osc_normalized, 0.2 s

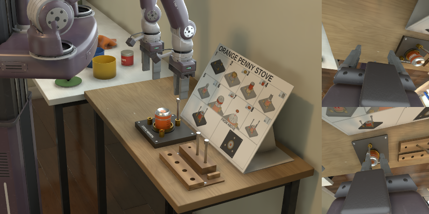R 426 25 153, 0 0 -100, 45 -90 0, 28. L 320 236 142, 1 0 -100, 44 -90 0, 80. Base. Camera 379 -1568 877, -1 90 -44, 100 2 1

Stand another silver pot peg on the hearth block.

[0.077, -0.272, 0.007, 0.000, 0.000, 0.000, 0.41, 0.000, 0.000, 0.000, 0.000, 0.000, 0.000, -0.71, 0.000, 0.000, 0.000]
